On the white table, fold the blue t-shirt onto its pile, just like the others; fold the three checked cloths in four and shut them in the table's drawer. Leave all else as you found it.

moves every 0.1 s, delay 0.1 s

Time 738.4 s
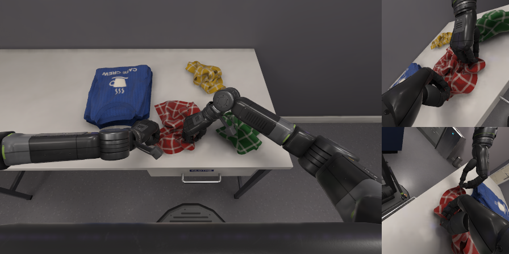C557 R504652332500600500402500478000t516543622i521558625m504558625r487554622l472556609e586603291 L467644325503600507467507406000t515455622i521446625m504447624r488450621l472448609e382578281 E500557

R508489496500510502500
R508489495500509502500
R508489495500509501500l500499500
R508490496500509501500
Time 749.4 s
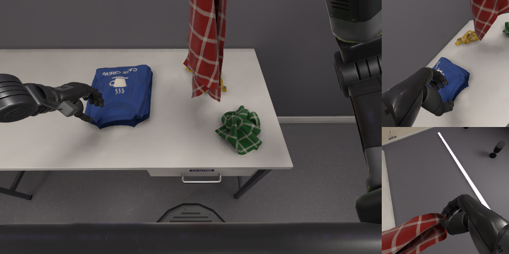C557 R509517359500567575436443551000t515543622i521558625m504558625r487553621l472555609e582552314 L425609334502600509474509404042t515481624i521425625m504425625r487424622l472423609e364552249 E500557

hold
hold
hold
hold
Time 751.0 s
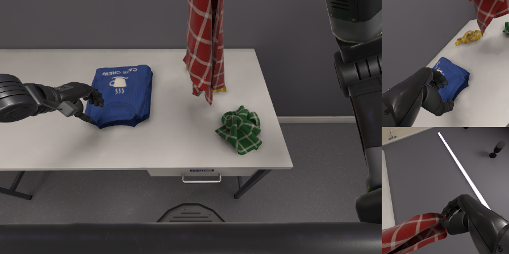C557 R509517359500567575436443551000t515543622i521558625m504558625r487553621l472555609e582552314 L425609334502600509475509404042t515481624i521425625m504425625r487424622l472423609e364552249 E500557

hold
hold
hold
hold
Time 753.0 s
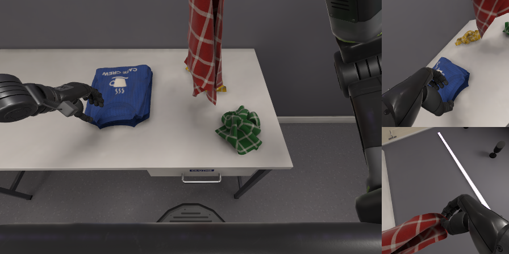C557 R509517359500567575436443551000t515543622i521558625m504558625r487553621l472555609e582552314 L425609334502600509475509404042t515481624i521425625m504425625r487424622l472423609e364552249 E500557

R502499499500500501500
R504497499500503504500
R508496500500507508500
R509495501500509510500
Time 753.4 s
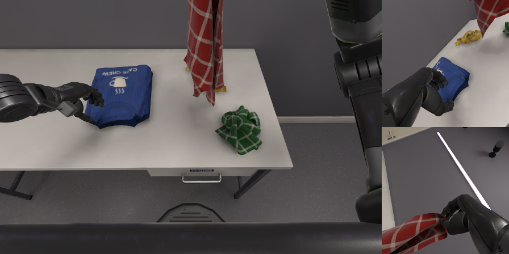C557 R510517359500567574437442552000t515543622i521558625m504558625r487553621l472555609e582552314 L425609334502600509475509404042t515481624i521425625m504425625r487424622l472423609e364552249 E500557

R509495501500509510500
R509495501500509510500
R509495500500509510500
R510495500500509510500
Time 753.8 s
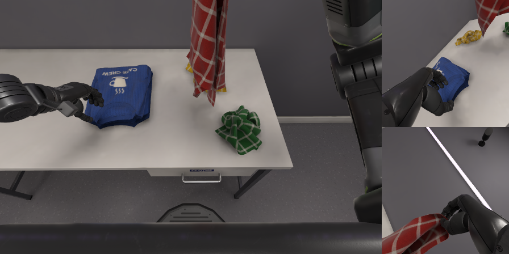C557 R513515360499567574453434559000t515543622i521558625m504558625r487553621l472555609e581553314 L425609334502600509474509404042t515481624i521425625m504425625r487424622l472423609e364552249 E500557

R510494500500509510500
R510495501500510510500
R509495501500510510500
R509495501500509510500
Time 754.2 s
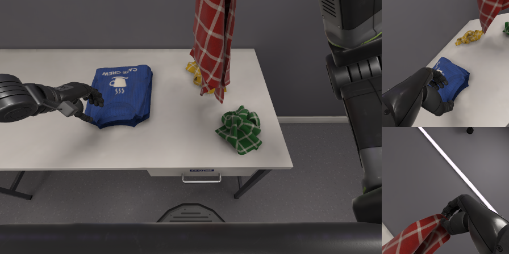C557 R516514360500567574471429564000t515543622i521558625m504558625r487553621l472555609e579554315 L425609334502600509475509404042t515481624i521425625m504425625r487424622l472423609e364552249 E500557

R509494501500509510500
R510495501500509510500
R510495501501509510500
R510495501501510510500
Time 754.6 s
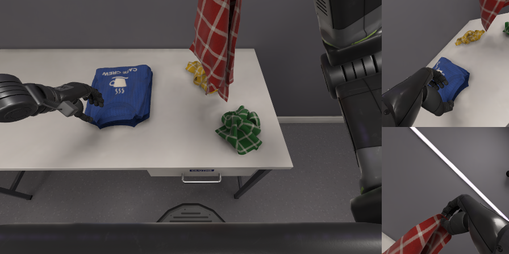C557 R520512361500567574490426567000t515543622i521557625m504558625r487553621l472555609e577554316 L425609334502600509475509404042t515481624i521425625m504425625r487424622l472423609e364552249 E500557

R509495501500510510500
R508494500500509510500
R509495500500508510500
R507496500500506506500
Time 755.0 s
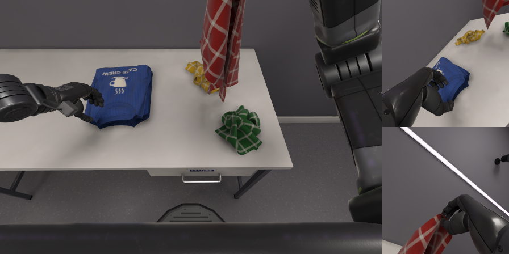C557 R523510362500567574509426566000t515543622i521557625m504558625r487553621l472555609e574554316 L425609334502600509475509404042t515481624i521425625m504425625r487424622l472423609e364552249 E500557

hold
hold
hold
hold
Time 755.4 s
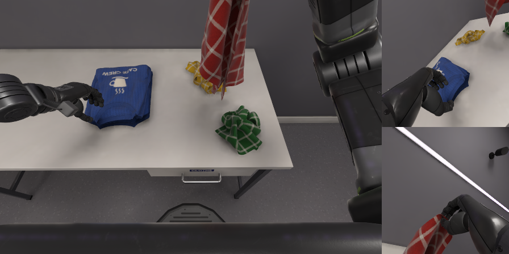C557 R524509362500567574517427566000t515543622i521557625m504558625r487553621l472555609e573553316 L425609334502600509475509404042t515481624i521425625m504425625r487424622l472423609e364552249 E500557

B500502500
B500506500
B500512500
B500516500
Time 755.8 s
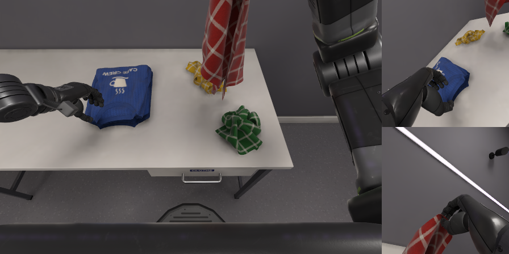C557 R524509362500567574517427566000t515543622i521557625m504558625r487553621l472555609e572553316 L425609334502600509474509404042t515481624i521425625m504425625r487424622l472423609e363552249 E500557

L498499499 B500520500
Re502498500 B500525500
R500499498500500501500 Le500499501 B500529501
B501533501
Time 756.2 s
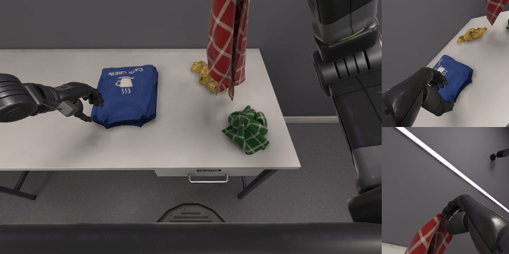C557 R524509362500567574517427566000t515543622i521557625m504558625r487553621l472555609e573553316 L425609334502600509475509404042t515481624i521425625m504425625r487424622l472423609e364552248 E500557

B501537500
R500501500 B500541500
B500544500
B500548501
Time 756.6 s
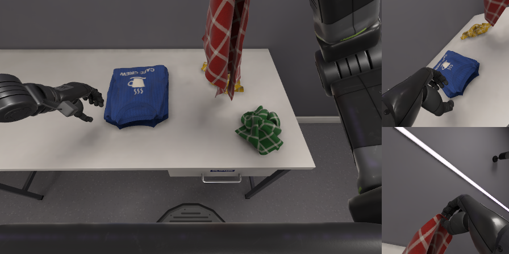C557 R524510362500567574517427566000t515543622i521557625m504558625r487553621l472555609e574553316 L425609333502600509475509404042t515481624i521425625m504425625r487424622l472423609e364552249 E500557

B501551501
B501553501
B501556500
B500558500
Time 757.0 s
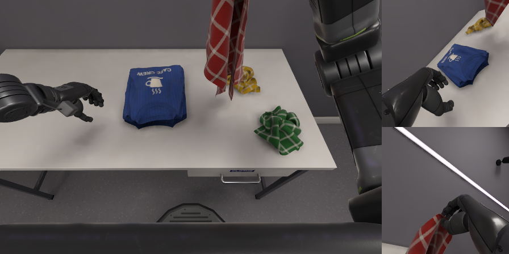C557 R524510362499567574517427566000t515543622i521557625m504558625r487553621l472555609e574553317 L425609334502600509475509404042t515481624i521425625m504425625r487424622l472423609e364552249 E500557

B500562500
B500563501
B501565501
B501566501
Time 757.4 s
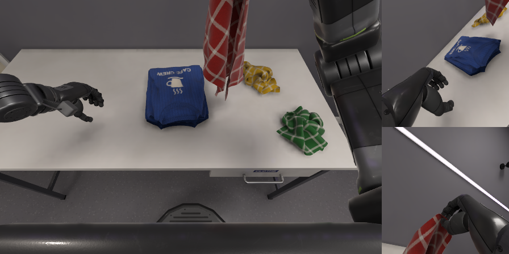C557 R524510362500567574517427566000t515543622i521557625m504558625r487553621l472555609e574553316 L425609334502600509475509404042t515481624i521425625m504425625r487424622l472423609e364552249 E500557

B501566500
L501499500 B500566501
B500567501
B500567501
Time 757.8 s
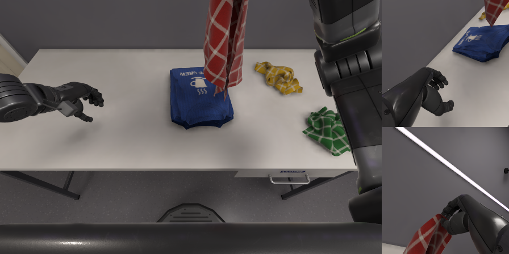C557 R524510362500567574517427566000t515543622i521557625m504558625r487553621l472555609e574553316 L425609333502600509475509404042t515481624i521425625m504425625r487424622l472423609e364552249 E500557

B501567500
B501567501
B501566501
B500564501
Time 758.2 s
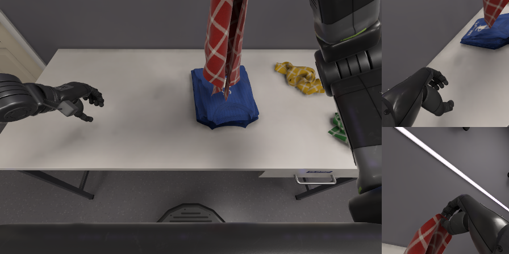C557 R524510362500567574517427566000t515543622i521557625m504558625r487553621l472555609e574553316 L425609334502600509474509404042t515481624i521425625m504425625r487424622l472423609e364552249 E500557

B501561500
B501561500
B501558500
B500556501
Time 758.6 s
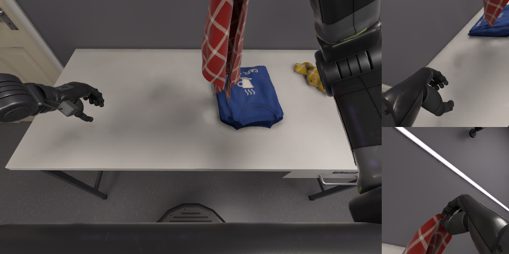C557 R524509362500567574517427566000t515543622i521557625m504558625r487553621l472555609e575553316 L425609334502600509475509404042t515481624i521425625m504425625r487424622l472423609e364552249 E500557

B500553501
B500550501
B500546500
B501543500
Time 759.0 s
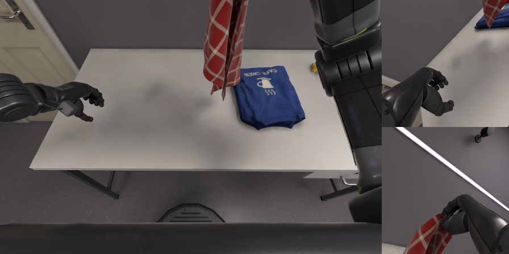C557 R524510362500567574517427566000t515543622i521557625m504558625r487553621l472555609e575553316 L425609334502600509474509404042t515481624i521425625m504425625r487424622l472423609e365552249 E500557

B501539500
B500536501
B500532500
B500528500
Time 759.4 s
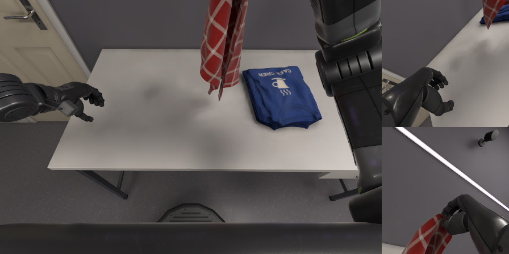C557 R525510362500567574517427566000t515543622i521557625m504558625r487553621l472555609e575553316 L425609334502600509474509404042t515481624i521425625m504425625r487424622l472423609e364552249 E500557

B500524500
B500518501
B500514500
B500510500
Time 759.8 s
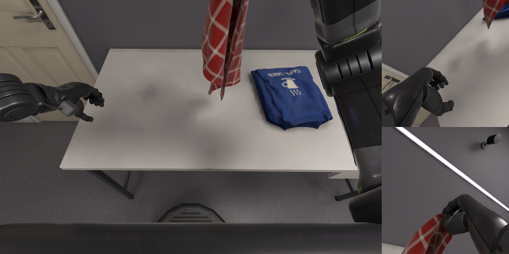C557 R525510362500567574517427566000t515543622i521557625m504558625r487553621l472555609e575553316 L425609334502600509475509404042t515481624i521425625m504425625r487424622l472423609e365552249 E500557

hold
hold
hold
hold
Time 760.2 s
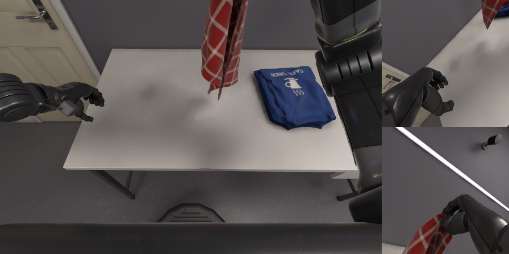C557 R525510362500567574517427566000t515543622i521557625m504558625r487553621l472555609e575553316 L425609334502600509474509404042t515481624i521425625m504425625r487424622l472423609e365552249 E500557

hold
hold
L500499499
E498491
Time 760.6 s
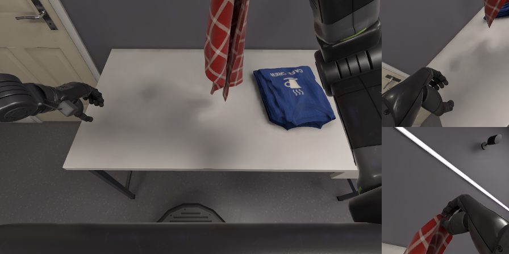C557 R524510362500567574517427566000t515543622i521557625m504558625r487553621l472555609e574553316 L425609334502600509474509404042t515481624i521425625m504425625r487424622l472423609e364552249 E500557

E494472
E489452
E488447
E491461
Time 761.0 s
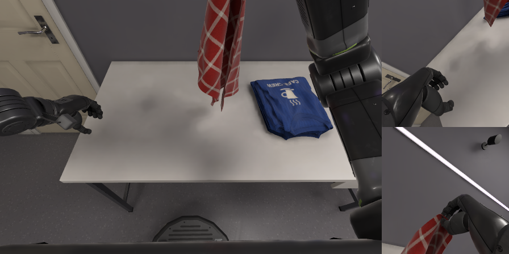C553 R522511361498567574516427566000t515543622i521557625m504558625r487553621l472555609e573554316 L423611331502600509476509403042t515481624i521425625m504425625r487424622l472423609e364554245 E499553

hold
hold
hold
hold
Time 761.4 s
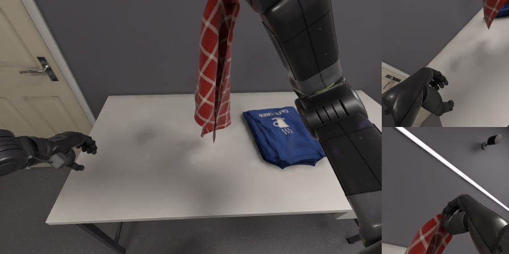C545 R518514360496567574514427567000t515543622i521557625m504558625r487553621l472555609e570557317 L420614327502600509479509403042t515481624i521425625m504425625r487424622l472423609e363556239 E497545

hold
hold
hold
hold
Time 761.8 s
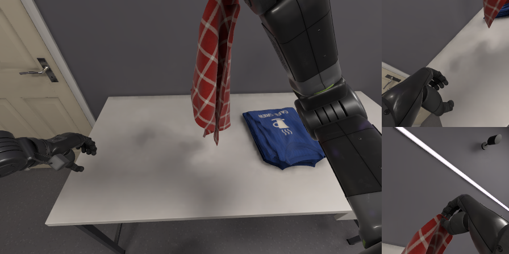C545 R518514360496567574514427567000t515543622i521557625m504558625r487553621l472555609e570557317 L420614327502600509479509403042t515481624i521425625m504425625r487424622l472423609e363556239 E497545

hold
hold
hold
hold
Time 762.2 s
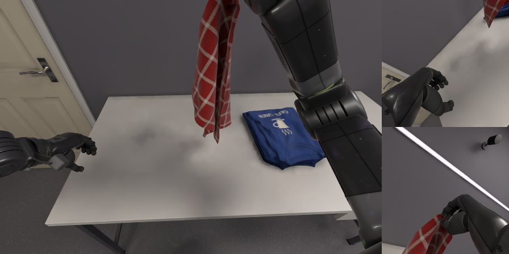C545 R518514360496567574514427567000t515543622i521557625m504558625r487553621l472555609e570557317 L420614327502600509479509403042t515481624i521425625m504425625r487424622l472423609e363556239 E497545

hold
hold
hold
hold
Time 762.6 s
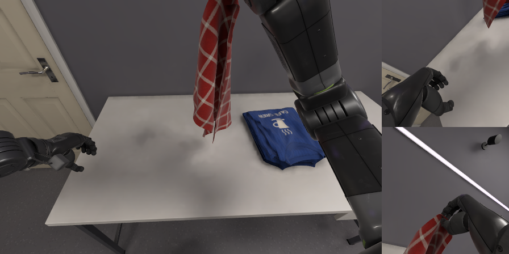C545 R518514360496567574514427567000t515543622i521557625m504558625r487553621l472555609e570557317 L420614327502600509479509403042t515481624i521425625m504425625r487424622l472423609e363556239 E497545

hold
hold
hold
hold
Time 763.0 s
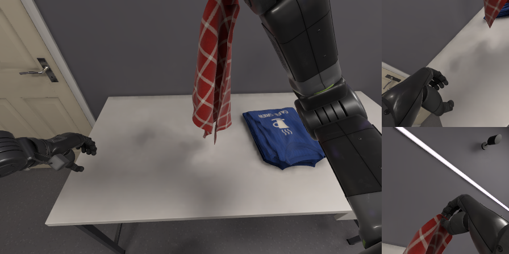C545 R518514360496567574514427567000t515543622i521557625m504558625r487553621l472555609e570557317 L420614327502600509479509403042t515481624i521425625m504425625r487424622l472423609e363556239 E497545

hold
hold
hold
hold
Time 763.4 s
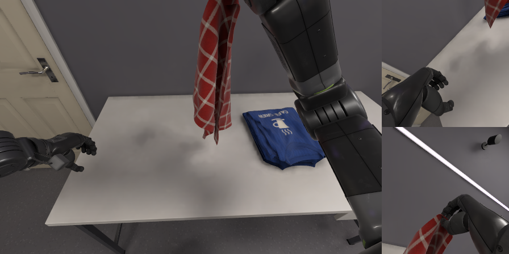C545 R518514360496567574514427567000t515543622i521557625m504558625r487553621l472555609e570557317 L420614327502600509479509403042t515481624i521425625m504425625r487424622l472423609e363556239 E497545

hold
hold
hold
hold
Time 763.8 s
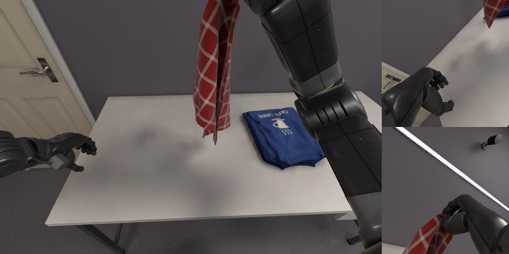C545 R518514360496567574514427567000t515543622i521557625m504558625r487553621l472555609e570557317 L420614327502600509479509403042t515481624i521425625m504425625r487424622l472423609e363556239 E497545

hold
hold
hold
hold
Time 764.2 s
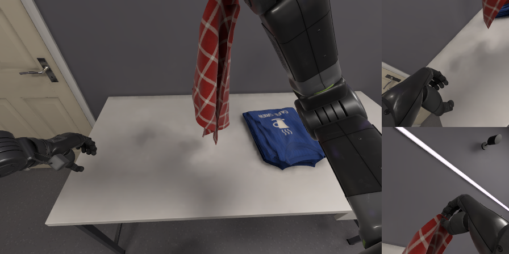C545 R518514360496567574514427567000t515543622i521557625m504558625r487553621l472555609e570557317 L420614327502600509479509403042t515481624i521425625m504425625r487424622l472423609e363556239 E497545

hold
hold
hold
hold
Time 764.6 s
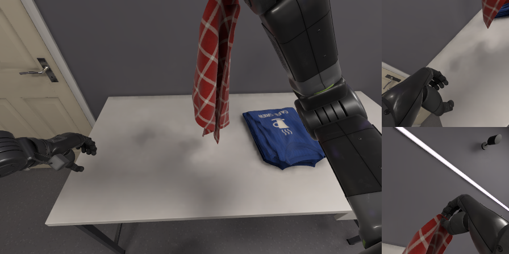C545 R518514360496567574514427567000t515543622i521557625m504558625r487553621l472555609e570557317 L420614327502600509479509403042t515481624i521425625m504425625r487424622l472423609e363556239 E497545

hold
hold
hold
hold
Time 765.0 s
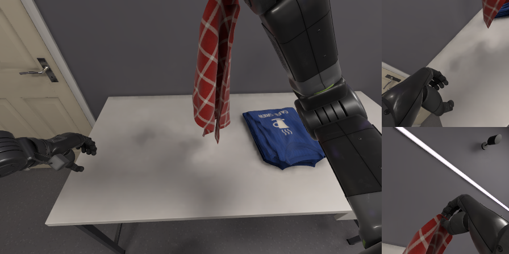C545 R518514360496567574514427567000t515543622i521557625m504558625r487553621l472555609e570557317 L420614327502600509479509403042t515481624i521425625m504425625r487424622l472423609e363556239 E497545

hold
hold
hold
hold
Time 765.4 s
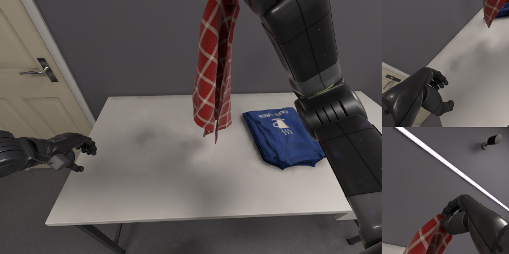C545 R518514360496567574514427567000t515543622i521557625m504558625r487553621l472555609e570557317 L420614327502600509479509403042t515481624i521425625m504425625r487424622l472423609e363556239 E497545

hold
hold
hold
hold
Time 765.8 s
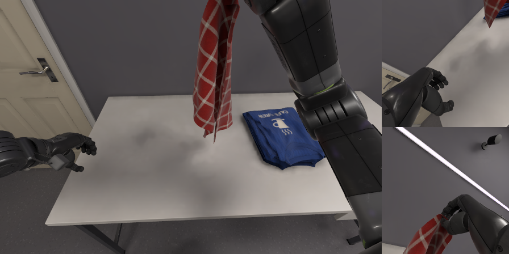C545 R518514360496567574514427567000t515543622i521557625m504558625r487553621l472555609e570557317 L420614327502600509479509403042t515481624i521425625m504425625r487424622l472423609e363556239 E497545

hold
hold
hold
hold
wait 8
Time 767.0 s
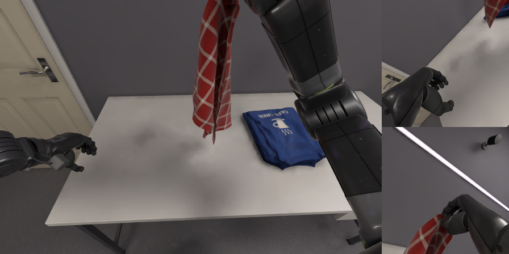C545 R518514360496567574514427567000t515543622i521557625m504558625r487553621l472555609e570557317 L420614327502600509479509403042t515481624i521425625m504425625r487424622l472423609e363556239 E497545

hold
hold
hold
hold
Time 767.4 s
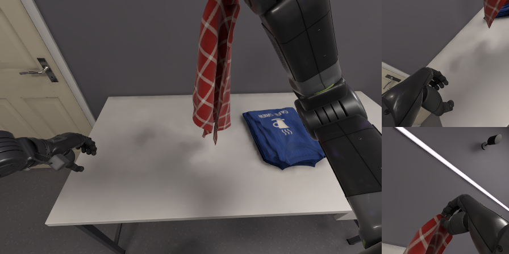C545 R518514360496567574514427567000t515543622i521557625m504558625r487553621l472555609e570557317 L420614327502600509479509403042t515481624i521425625m504425625r487424622l472423609e363556239 E497545

hold
hold
hold
hold
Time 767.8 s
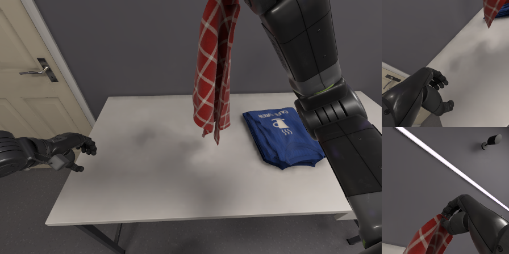C545 R518514360496567574514427567000t515543622i521557625m504558625r487553621l472555609e570557317 L420614327502600509479509403042t515481624i521425625m504425625r487424622l472423609e363556239 E497545

hold
hold
hold
R500500500 L509499507502495495500
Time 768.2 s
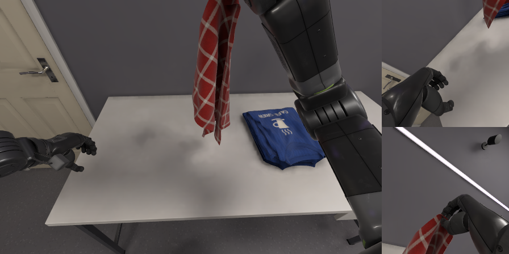C545 R518514360496567574514427567000t515543622i521557625m504558625r487553621l472555609e570557317 L420614327502600509479509403042t515481624i521425625m504425625r487424622l472423609e363556239 E497545

R498502501 L516499515504491490500m500499500r500499500l500499500
R496503502 L521499521505488488500
R496503503 L520499521505488488500t500501500i500499500
R496503503 L521499520506488488500
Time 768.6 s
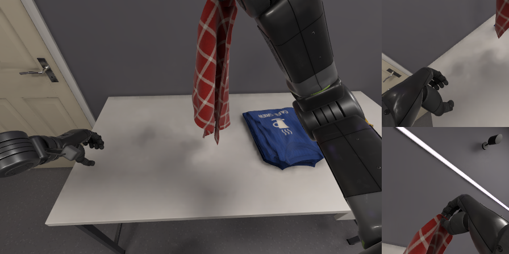C545 R516515361496567574514427567000t515543622i521557625m504558625r487553621l472555609e569558317 L426614334513598515493516401042t515481624i521425625m504424625r487424622l472422609e364558244 E497545

R497503502 L520500519506487488500l500499500
R497502501 L520500519505487488500
R497501501 L520499519505488488500t500501500m500499500r500499500
R496502502 L521499517505488488500
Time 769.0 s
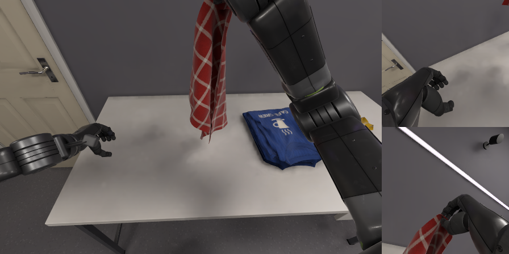C545 R514517363496567574514427567000t515543622i521557625m504558625r487553621l472555609e568559317 L434614342526593525514522403043t515482624i521424625m504424625r487423622l472421609e366562253 E497545

R496502502 L522500515505488488500i500499500
R496503502 L525500510505487488500
R497502502 L528499503505487488500l500499500e512516521
R497502502 L531497495506488488500e514519519
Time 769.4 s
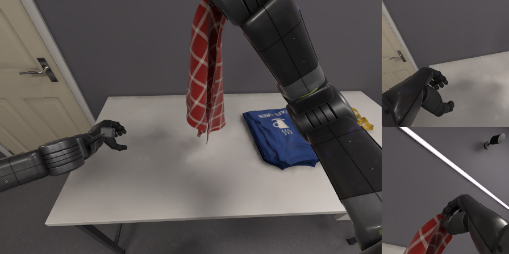C545 R512518364496567574514427567000t515543622i521557625m504558625r487553621l472555609e567559317 L444614348536586537534524409045t514483624i521423625m504423625r487423622l472421609e370569261 E497545

R497501503 L533497491506488488500t501501500m500499500r500499500e515522519
R496502503e500497500 L534498489505488487500
R496502503e502496500 L534498490505488488500i500499500
R497501503e501497500 L534497490505488488500
